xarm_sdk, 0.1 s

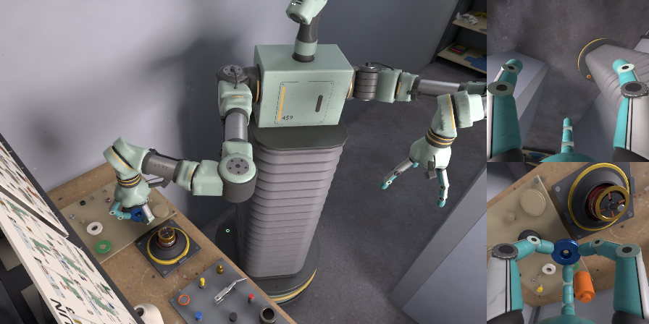R 328 -512 101, 0 -1 -100, 95 -32 0, 40, tips 0 -31 134, 23 13 132, -23 13 133. L 404 240 262, 0 0 -100, 0 -100 0, 142, tips 0 82 147, 71 -41 147, -71 -41 147. Base. Camera 974 -329 929, -71 13 -69, 12 99 5
right.set_servo_cartesian([327.7, -512.1, 100.7, 179.7, 0.5, 71.6])
right.set_gripper_position(238)
right.move_thumb(0.0, -31.4, 133.7)
right.move_index(22.5, 12.7, 132.4)
right.move_middle(-22.9, 12.9, 132.7)
left.set_servo_cartesian([404.2, 239.7, 261.6, -179.9, 0.1, 0.1])
left.set_gripper_position(850)
left.move_thumb(0.0, 82.0, 146.6)
left.move_index(71.1, -41.0, 146.5)
left.move_middle(-71.1, -41.0, 146.5)
base.move(0.0, 0.0, 0.0)

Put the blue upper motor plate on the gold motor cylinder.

right.set_servo_cartesian([364.0, -457.9, 123.0, 179.9, 0.1, 71.6])
right.set_gripper_position(148)
right.move_thumb(0.0, -27.9, 132.2)
right.move_index(16.3, 9.7, 129.2)
right.move_middle(-16.0, 9.6, 129.3)
left.set_servo_cartesian([404.3, 240.1, 261.5, -180.0, 0.1, 0.1])
base.move(0.1, 0.2, 0.0)
